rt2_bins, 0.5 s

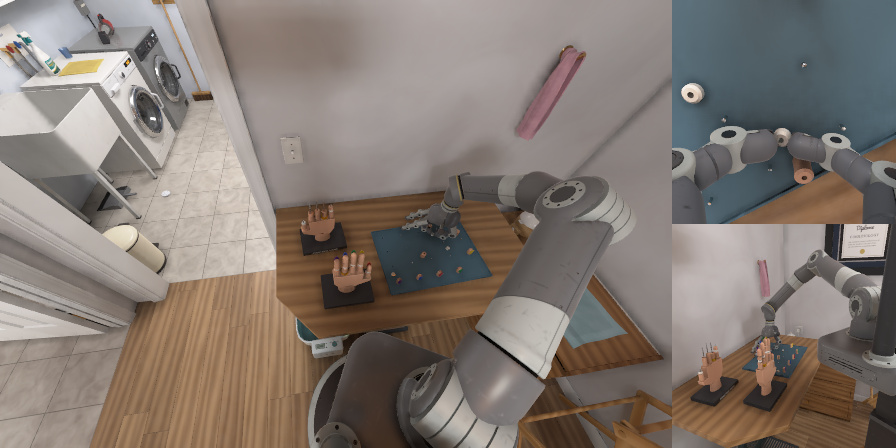R 685 -1 23, 0 3 -100, 11 99 3, 8, tips 0 -18 158, 30 118 163, 0 13 159, -30 117 164. Base. Head 20 54. Camera 9 182 879, 55 20 -81, 34 -94 0

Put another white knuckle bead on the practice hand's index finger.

0 113 163 180 128 127 115 255 128 128 128 128 121 132 128 128 129 128 118 134 128 128 128 128 128
